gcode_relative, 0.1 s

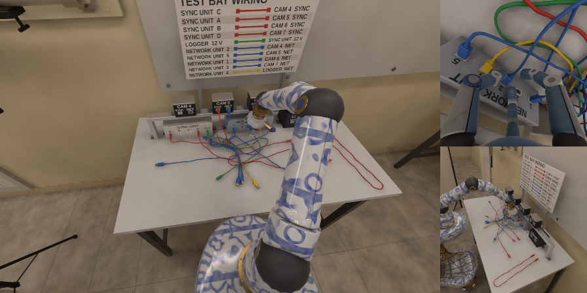R 661 -118 861, 33 -1 -94, -17 98 -7, 31, tips 0 -22 147, 19 11 147, -25 11 148. Base. Head -8 50. Camera 17 140 1525, 64 -9 -77, -14 -99 0

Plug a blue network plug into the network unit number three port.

G91 G1 X-16.0 Y-1.8 Z9.1 A0.1 B0.4 C-0.7 S34.5
M100 (middle) 6.7 0.1 -1.1
